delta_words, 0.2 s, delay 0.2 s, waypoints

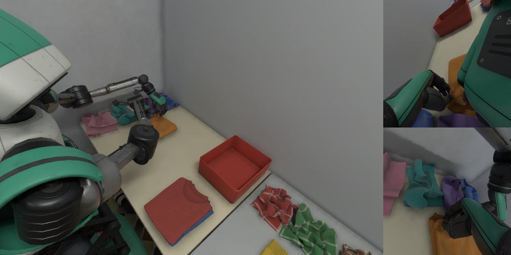R -245 661 845, 0 100 0, -5 0 100, 0, tips 16 43 122, 21 57 125, 4 56 124, -12 53 122, -28 55 109. L -148 661 920, 0 100 -1, -95 0 31, 0, tips 16 -42 123, 20 -57 125, 4 -56 125, -12 -51 122, -27 -54 110. Base. Camera 707, 5 63 77, 100 -8 0

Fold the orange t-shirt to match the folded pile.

R right 5 up 14 near 4 tipaway 0t501510496i500492497m500498499r500500500l500501500 L right 5 up 14 near 4 tipaway 0 open 1t501490495i500509497m500503499r500499500l500499500 B500500500
